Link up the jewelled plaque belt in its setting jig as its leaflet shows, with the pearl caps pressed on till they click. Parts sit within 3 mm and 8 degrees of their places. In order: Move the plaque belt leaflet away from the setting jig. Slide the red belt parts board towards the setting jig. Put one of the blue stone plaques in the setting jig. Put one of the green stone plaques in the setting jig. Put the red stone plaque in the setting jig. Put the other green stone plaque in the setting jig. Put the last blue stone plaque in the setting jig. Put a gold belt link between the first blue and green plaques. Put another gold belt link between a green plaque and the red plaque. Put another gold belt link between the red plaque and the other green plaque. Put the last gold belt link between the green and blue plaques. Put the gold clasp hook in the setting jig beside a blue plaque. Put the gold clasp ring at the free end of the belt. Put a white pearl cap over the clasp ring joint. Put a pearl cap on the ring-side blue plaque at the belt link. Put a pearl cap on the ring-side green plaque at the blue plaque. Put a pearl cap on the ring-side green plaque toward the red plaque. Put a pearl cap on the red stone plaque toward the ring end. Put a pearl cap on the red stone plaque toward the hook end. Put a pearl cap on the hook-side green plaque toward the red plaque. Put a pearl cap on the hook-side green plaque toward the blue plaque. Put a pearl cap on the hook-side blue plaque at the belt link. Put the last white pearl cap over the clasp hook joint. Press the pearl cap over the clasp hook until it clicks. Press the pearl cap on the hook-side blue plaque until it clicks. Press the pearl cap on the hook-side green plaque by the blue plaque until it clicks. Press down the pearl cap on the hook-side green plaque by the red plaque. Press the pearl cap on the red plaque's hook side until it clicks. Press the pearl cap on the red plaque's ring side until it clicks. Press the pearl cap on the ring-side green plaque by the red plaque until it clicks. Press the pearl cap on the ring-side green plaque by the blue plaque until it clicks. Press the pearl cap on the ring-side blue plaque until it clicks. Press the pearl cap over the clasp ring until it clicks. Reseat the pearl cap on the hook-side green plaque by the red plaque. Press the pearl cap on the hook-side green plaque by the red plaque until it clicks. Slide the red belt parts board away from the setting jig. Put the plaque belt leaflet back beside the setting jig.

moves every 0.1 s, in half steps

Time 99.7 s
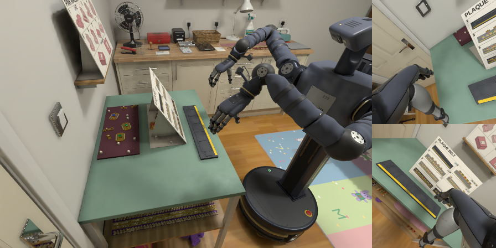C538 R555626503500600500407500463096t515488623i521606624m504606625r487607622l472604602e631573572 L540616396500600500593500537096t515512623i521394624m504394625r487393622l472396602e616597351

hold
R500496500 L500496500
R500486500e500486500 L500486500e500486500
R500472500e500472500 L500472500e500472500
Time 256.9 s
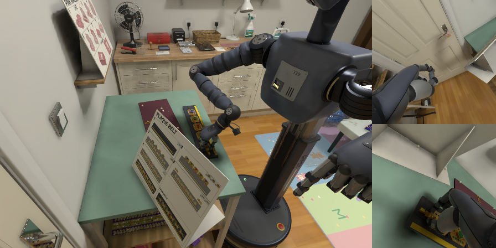C538 R531674420500600500402500479006t515531624i516560626m507545563r490542556l478542551e519608495 L568578303500600500593500537000t533422594i528390621m505460564r490462559l478463555e663563294

Rt500495500i499506500m500498503r500500503l500498504
Rt499498500m500498505r500499504l500499503
Rt500499500m500499508r500498507l501498506
Rl500499503
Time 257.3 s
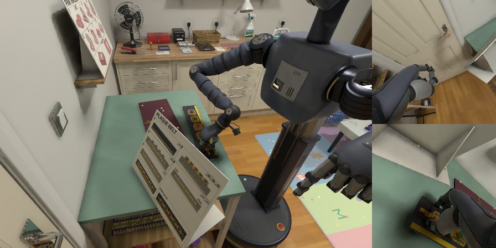C538 R531674420500600500402500479012t515528624i515565626m507543567r490541559l478541554e519608495 L568578303500600500593500537000t533422594i528390622m505460564r490462559l478463555e663563294

R500496502m500500504r499500504l500500503
R499476506m500500502r500500502l500500502
R496456511m500500502r500500502
R494452520m500500502e491470523
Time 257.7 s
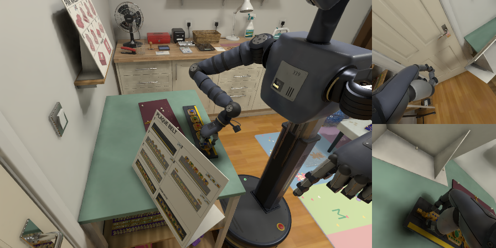C538 R531669421500600500402500479012t515527624i515566626m507543572r490540565l478540558e518606497 L568578303500600500593500537000t533422594i528390622m505460564r490462559l478463555e663563294

R494462528r500500501l500500501e494470530
R497480521m499501501r500500501e499482523
Re500494508
hold
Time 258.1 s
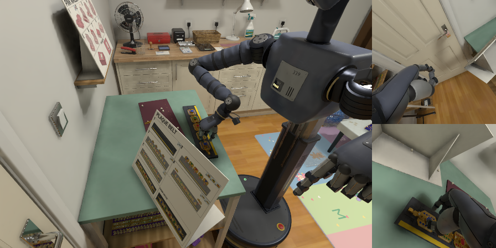C538 R530664425500600500402500479012t515527624i515566626m506543574r490540566l478540559e518602501 L568578303500600500593500537000t533422594i528390621m505460564r490462559l478463555e663563294

Rl501499501
R496498501
R477498515500510500500
R454498533498522500500
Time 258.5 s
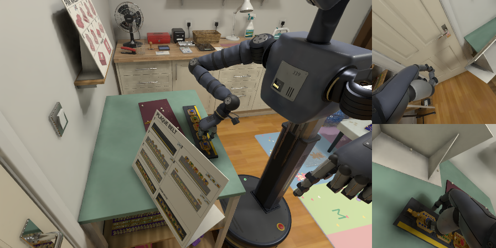C538 R528664426500600500402500482013t515527624i515566626m506544574r490540566l479539560e518601502 L568578302500600500593500537000t533422594i528390622m505460564r490462559l478463555e663563294

R433500548500532500500
R418500557500538500500e510472545
R411500561500542500500e510468543
R409500561500542500500e511472539
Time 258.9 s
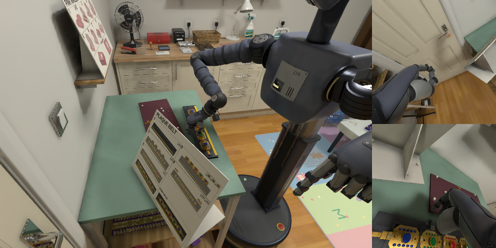C538 R512664437500600500400500508013t515527624i515566626m506544574r490540566l479539560e520596512 L568578303500600500593500537000t533422594i528390621m505460564r490462559l478463555e663563294

R409500561500542500500e511478532
R409498561500542502500e508482525
R409498561500542502500e506486517
R411500561500542500500e503486512
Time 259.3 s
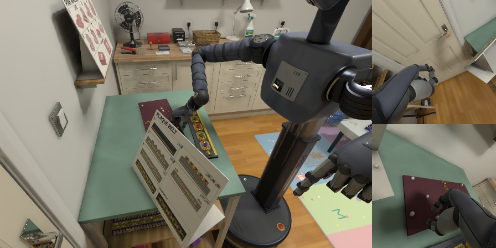C538 R492664450500600500408500538013t515527624i515566626m506544574r490540566l479539560e522592518 L568578303500600500593500537000t533422594i528390621m505460564r490462559l478463555e663563294

R409500561500542500500
R409500561500542502500
R411500561500542502500
R411500561500542500500
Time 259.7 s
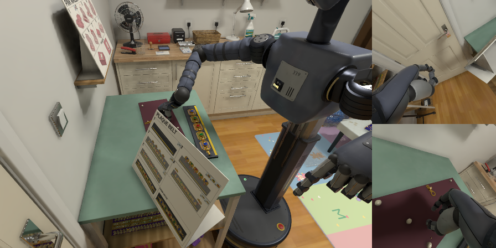C538 R473664464500600499424500565013t515527624i515566626m506544574r490540566l479539560e522590518 L568578303500600500593500537000t533422594i528390622m505460564r490462559l478463555e663563294

R411500559500540500500
R414500556502538502500e481496471
R430500546502532502500
R450498534500524500500
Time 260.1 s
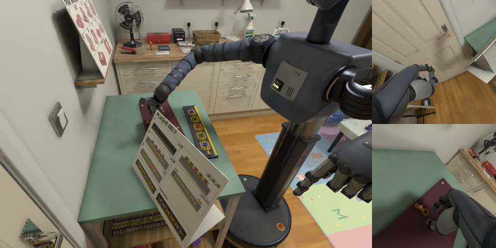C538 R455664475500600500445500583013t515527624i515566626m506544574r490540566l479539560e519590513 L568578303500600500593500537000t533422594i528390621m505460564r490462559l478463555e663563294

R475498518500512500500
R493498508500504502500
hold
hold
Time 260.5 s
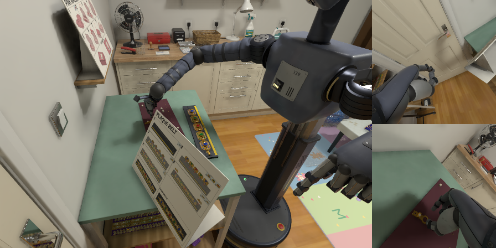C538 R452664478500600500450500586013t515527624i515566626m506544574r490540566l479539560e518590512 L568578303500600500593500537000t533422594i528390622m505460564r490462559l478463555e663563294

R490518494
R481536490
R481542490
R486538493
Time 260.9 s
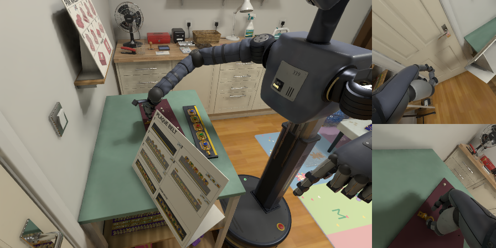C538 R449670476500600500450500586013t515527624i515566626m506544574r490540566l479539560e517593507 L568578303500600500593500537000t533422594i528390621m505460564r490462559l478463555e663563294

R495532497
R500524498
R500514500
hold
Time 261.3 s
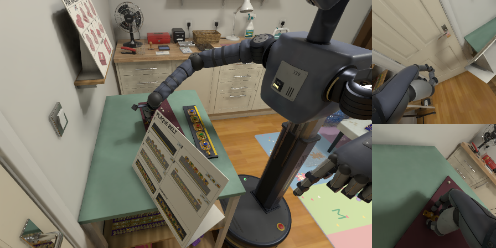C538 R449675476500600500450500586012t515527624i515566626m506544574r490540566l479539560e517596505 L568578303500600500593500537000t533422594i528390621m505460564r490462559l478463555e663563294

hold
Rt500504500i500494500
hold
Rt500504500i501493499
Rt500504500i501492499
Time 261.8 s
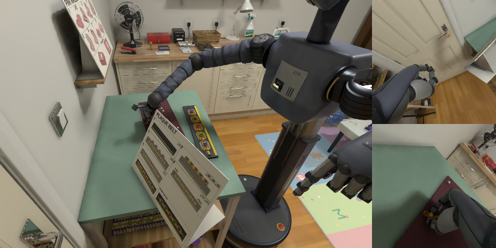C538 R449675476500600500450500586007t515531624i515563626m506544574r490540566l479539560e517596505 L568578303500600500593500537000t533422594i528390622m505460564r490462559l478463555e663563294

Rt500504500i501493500
Rt500504500i500499500
Rt500503499i501496498l500500499
Rt500508497i501491496m501500497r500500497l500500498
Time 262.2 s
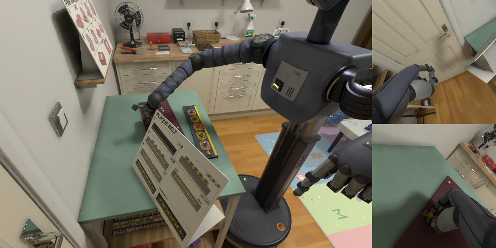C538 R449675476500600500450500586004t515533625i516559626m506544574r490540566l479539560e517596505 L569578303500600500593500537000t533422594i528390621m505460564r490462559l478463555e663563294

R500496500t501512496i502487495l501500497
R500474500m500500497r500500497
R503450503500498500500i502488496m500500497r500500497l501501497
R525448519500484500500t501512496m500500497r500500497
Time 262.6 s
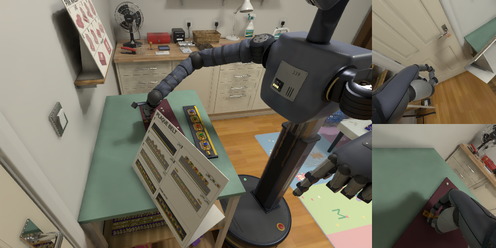C538 R449672475500600500449500586002t515533624i516557625m506544571r490540563l479539557e517594507 L568578303500600500593500537000t533422594i528390621m505460564r490462559l478463555e663563294

R551458536500468500500m500500497r500500497l500500498e534460587
R574478549500454500500m500500497r500500497l500500498e554456607
R586492557500446500500
R591500560500444498500m500500497r500501497l500501498
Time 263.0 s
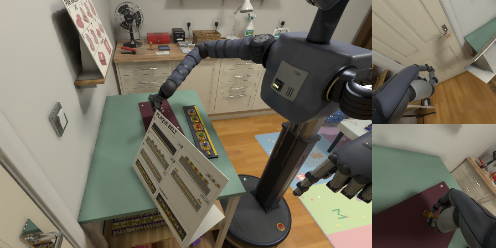C538 R463665485499600500425499566002t515534624i516558625m506544567r491540559l479539554e528586528 L568578303500600500593500537000t533422594i528390621m505460564r490462559l478463555e663563294

R593502557500444498500
R592500555500444500500m500500497l500501498
R591500558500444500500r499501499
R589500558498444498500
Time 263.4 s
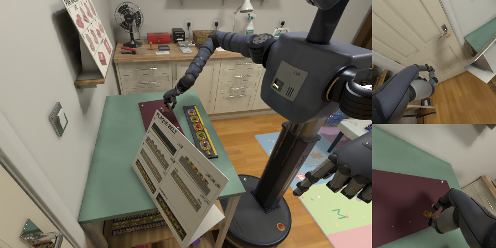C538 R482665497499600501405499531002t515534624i516558625m507544564r490541557l479541552e548576546 L568578303500600500593500537000t533422594i528390621m505460564r490462559l478463555e663563294

R591502558498444498500
R588500556500442500500t502512497m500501499r500501499l500501499
R584504553500446500500
R562514539500462498500e554466515
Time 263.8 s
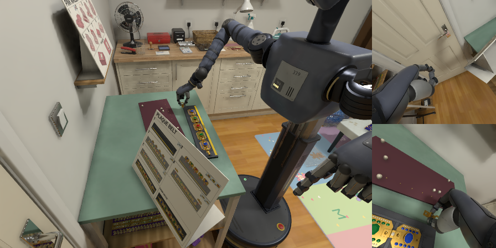C538 R501665509499600501401499490003t515534624i516558625m507545563r490542556l478542551e566562554 L569578303500600500593500537000t533422594i528390621m505460564r490462559l478463555e663563294

R536522525498478498500
R513516511498490500500
R503508505
hold
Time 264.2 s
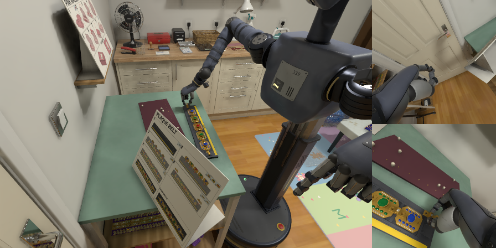C538 R506668512500600500402500479003t515534624i516558625m507545563r490542556l478542551e570561555 L568578303500600500593500537000t533422594i528390621m505460564r490462559l478463555e663563294

hold
R513502503500504500500
R526506505500508500500
R530506506
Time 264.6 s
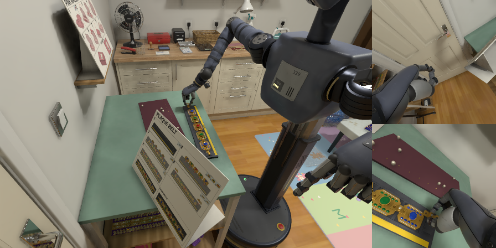C538 R509669513500600500402500482003t515534624i516558625m507545563r490542556l478542551e571561555 L568578303500600500593500537000t533422594i528390621m505460564r490462559l478463555e663563294

R523506503
R513510501
R504512501
R500512502
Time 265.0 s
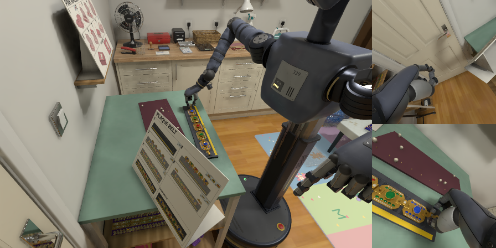C538 R512671513500600500401500483003t515534624i516558625m507545563r490542556l478542551e572562555 L569578303500600500593500537000t533422594i528390621m505460564r490462559l478463555e663563294

R500514500
R500516500
R498514500
R500508500
